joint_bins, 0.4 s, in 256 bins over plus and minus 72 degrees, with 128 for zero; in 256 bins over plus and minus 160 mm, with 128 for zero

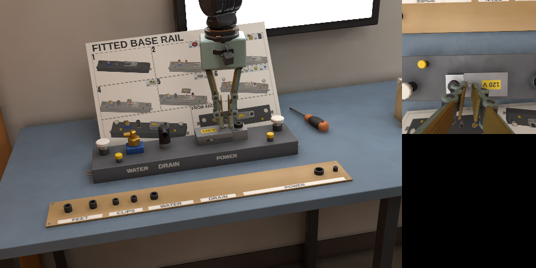R joints 68 50 86 0 44 31, 362 -822 101, 0 0 -100, 99 -16 0, 13. Torso joints 152. Base. Camera 604 395 677, -12 -89 -45, -98 17 -6

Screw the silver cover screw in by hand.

127 128 127 128 128 68 19 128 128 128 128
